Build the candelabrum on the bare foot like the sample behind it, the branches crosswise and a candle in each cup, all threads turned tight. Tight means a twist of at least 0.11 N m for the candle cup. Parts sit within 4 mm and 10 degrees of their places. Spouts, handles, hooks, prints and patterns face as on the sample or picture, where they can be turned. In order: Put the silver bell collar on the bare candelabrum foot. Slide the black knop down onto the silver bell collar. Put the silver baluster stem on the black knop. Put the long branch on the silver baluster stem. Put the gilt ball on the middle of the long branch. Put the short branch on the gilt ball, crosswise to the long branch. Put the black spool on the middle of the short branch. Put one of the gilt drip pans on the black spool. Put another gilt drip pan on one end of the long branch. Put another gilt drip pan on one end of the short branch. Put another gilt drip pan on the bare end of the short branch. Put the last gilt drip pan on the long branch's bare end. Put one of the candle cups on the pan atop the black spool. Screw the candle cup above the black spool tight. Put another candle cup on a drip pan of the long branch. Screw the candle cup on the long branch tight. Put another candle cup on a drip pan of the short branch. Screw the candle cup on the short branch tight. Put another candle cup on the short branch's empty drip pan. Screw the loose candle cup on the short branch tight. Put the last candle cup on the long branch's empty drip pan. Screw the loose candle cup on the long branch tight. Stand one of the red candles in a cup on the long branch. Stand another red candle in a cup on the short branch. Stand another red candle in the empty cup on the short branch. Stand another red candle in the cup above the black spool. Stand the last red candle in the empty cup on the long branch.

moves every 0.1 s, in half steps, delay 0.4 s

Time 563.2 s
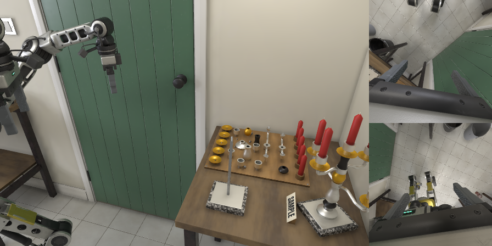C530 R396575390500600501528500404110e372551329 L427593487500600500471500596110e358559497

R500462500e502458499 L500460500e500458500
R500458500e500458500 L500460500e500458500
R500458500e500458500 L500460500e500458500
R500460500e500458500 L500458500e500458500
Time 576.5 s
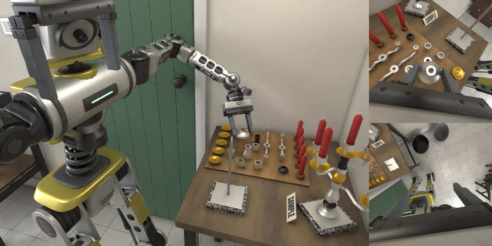C530 R464533338501600500454500411110e404508310 L551637465511575434401500483055e484566526

L477428401500568500500
L480432402500562500500
L482438410500554500500e575482409
L487452430500540500500e555480426
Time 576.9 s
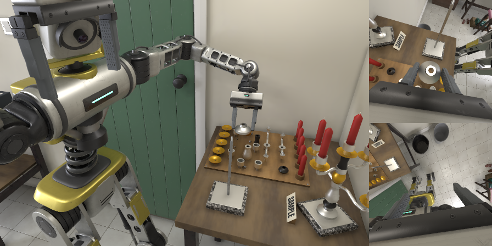C530 R464533338501600500454500411110e404508310 L545619444477575437406500534055e498567518

L491464451498526501500
L493478469498516501500
L497486480500510500500
L499494491
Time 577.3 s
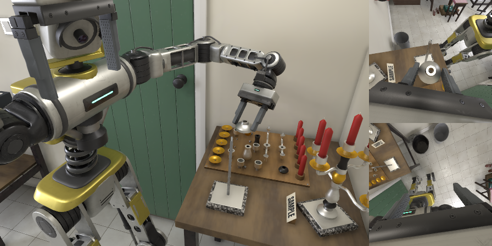C530 R464533338501600500455500411110e404508310 L540605423452575455431500573055e517565501

hold
hold
hold
hold
